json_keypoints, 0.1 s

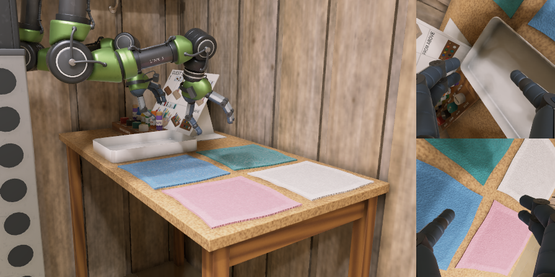R 409 -264 950, 40 -22 -89, 51 -75 41, 91, tips 0 -53 145, 12 54 147, -12 54 147. L 381 39 962, 63 8 -78, -65 -50 -57, 70, tips 0 44 145, 12 -43 146, -12 -43 146. Base. Camera -261 -1185 1167, 56 80 -22, 82 -58 1
{"right": {"points": [360.6, -238.4, 1056.9, 380.5, -222.6, 927.3, 436.9, -306.0, 972.9], "thumb": [0.0, -53.3, 145.5], "index": [11.5, 54.3, 146.8], "middle": [-11.5, 54.3, 146.8]}, "left": {"points": [305.9, 29.6, 1055.2, 351.9, 16.5, 936.2, 410.3, 61.8, 988.0], "thumb": [0.0, 44.3, 145.3], "index": [11.5, -43.0, 146.2], "middle": [-11.5, -43.2, 146.4]}, "base": [0.0, 0.0, 0.000]}

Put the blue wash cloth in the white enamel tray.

{"right": {"points": [361.4, -235.1, 1058.2, 378.6, -212.7, 928.8, 422.7, -308.6, 966.6], "thumb": [0.0, -54.4, 145.4], "index": [11.5, 54.5, 146.9], "middle": [-11.5, 54.5, 146.9]}, "left": {"points": [290.0, 1.8, 1056.3, 326.7, -18.3, 934.5, 383.7, 41.8, 977.5], "thumb": [0.0, 45.3, 145.3], "index": [11.5, -44.2, 146.1], "middle": [-11.5, -45.2, 146.4]}, "base": [0.1, 0.0, 0.000]}
